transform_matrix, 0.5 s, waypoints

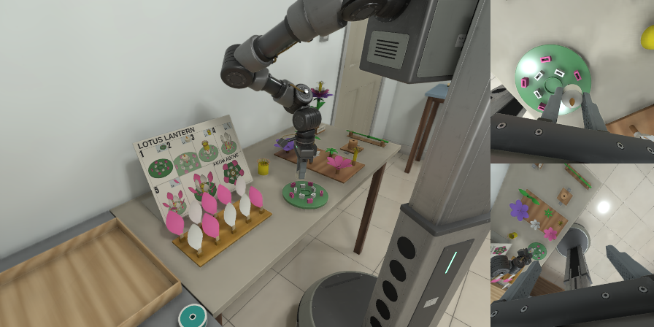R 341 -157 613, 0 0 -100, -20 -98 0, 110. L 273 232 78, 0 0 -100, 96 -26 0, 32. Base. Camera -531 703 623, 83 -26 -49, -30 -95 0
right matrix: 0.980 -0.199 0.002 0.341 -0.199 -0.980 -0.003 -0.157 0.003 0.003 -1.000 0.613; gripper: 0.110
left matrix: 0.264 0.965 0.001 0.273 0.965 -0.264 0.004 0.232 0.004 0.000 -1.000 0.078; gripper: 0.032
base: 0.000 0.000 0.000

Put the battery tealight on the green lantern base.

right matrix: 0.980 -0.199 0.002 0.341 -0.199 -0.980 -0.003 -0.157 0.003 0.003 -1.000 0.614
left matrix: 0.298 0.954 0.000 0.232 0.954 -0.298 0.004 0.230 0.003 -0.001 -1.000 0.046; gripper: 0.028
